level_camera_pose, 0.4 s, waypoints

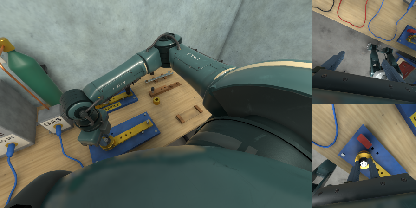R -196 439 192, -1 100 0, 4 0 100, 24. L -397 185 -118, 0 100 0, 75 0 66, 110. Base. Head -41 50. Camera 511, 0 77 64, 100 0 0
R451610298499600500504500600024 L401546221500600500575500566110 B500500500 E500500

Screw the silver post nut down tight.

R451610298499600500505500600016
